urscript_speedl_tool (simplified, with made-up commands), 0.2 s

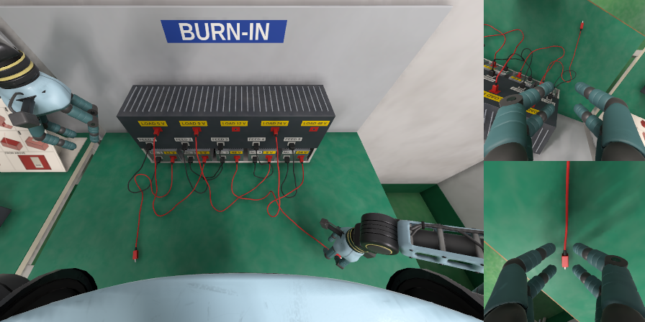R 292 636 88, 0 100 0, 60 0 80, 23, tips 18 -20 131, 19 19 131, -19 20 131, -19 -20 131. L -349 302 266, 0 100 0, -91 0 -42, 28, tips 18 22 131, 19 -22 131, -19 -22 131, -19 22 131. Base. Head 0 57. Camera 685, 0 84 55, 100 0 0

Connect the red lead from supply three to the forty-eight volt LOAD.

right: speedl(in_tool([0.000, 0.008, 0.056, 0.00, 0.00, -0.04]), a=5)
right: rq_move(202)
right: set_thumb([0.000, 0.000, 0.000])
right: set_index([0.000, 0.000, 0.000])
right: set_middle([0.000, 0.000, 0.000])
right: set_ring([0.000, 0.000, 0.000])
left: speedl(in_tool([0.000, 0.000, 0.000, 0.00, 0.00, 0.00]), a=5)
left: rq_move(190)
left: set_thumb([0.000, 0.000, 0.000])
left: set_index([0.000, 0.000, 0.000])
left: set_middle([0.000, 0.000, 0.000])
left: set_ring([0.000, 0.000, 0.000])
set_base([0.000, 0.000, 0.00])
set_head([0.00, 0.00])
